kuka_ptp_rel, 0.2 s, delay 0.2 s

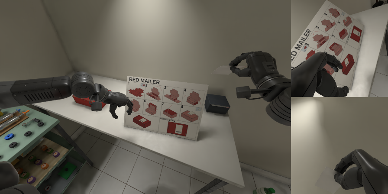R joints 105 62 -97 123 -3 -49 101, 571 -196 1200, 84 22 -49, 50 2 87, 0, tips 15 41 123, 23 52 125, 6 53 125, -10 43 56, -22 41 51. L joints 123 73 -121 126 92 -46 7, 398 227 988, 0 0 -100, -71 71 0, 47, tips 15 -16 125, 24 -78 125, 6 -78 125, -10 -40 66, -21 -39 59. Torso joints 288. Base. Head 16 38. Camera 96 19 1388, 73 22 -65, 27 -96 -2

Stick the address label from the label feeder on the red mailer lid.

R: PTP_REL {A1 -0.05, A2 0.23, A3 0.02, A4 0.01, A5 -0.08, A6 0.20, A7 0.08}
L: PTP_REL {A1 0.04, A2 -0.18, A3 0.03, A4 0.10, A5 -0.16, A6 -0.03, A7 0.34}
L: GRIP(46.7)
SET_base({forward 7.9, left 46.2, turn_left 0.17})
